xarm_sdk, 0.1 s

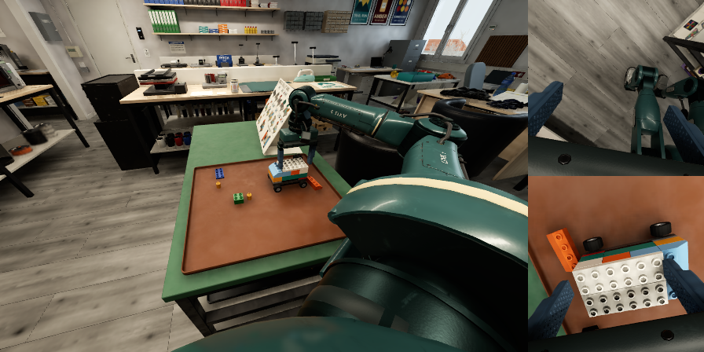R 390 -499 961, -1 0 -100, 49 87 -1, 98. L 272 331 1024, 1 0 -100, 1 -100 0, 110. Base. Head -44 37. Camera 92 -60 1297, 57 -55 -60, -69 -72 0
right.set_servo_cartesian([390.3, -498.6, 961.2, -179.5, -0.5, 150.9])
right.set_gripper_position(754)
left.set_servo_cartesian([271.6, 331.3, 1023.7, 179.8, -0.6, 0.5])
left.set_gripper_position(850)
base.move(0.0, 0.0, 0.0)
head.move(-43.9, 37.2)

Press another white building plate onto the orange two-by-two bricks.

right.set_servo_cartesian([388.5, -500.7, 982.4, -179.5, -0.4, 146.6])
right.set_gripper_position(569)
left.set_servo_cartesian([271.5, 331.4, 1023.2, 179.8, -0.5, 0.5])
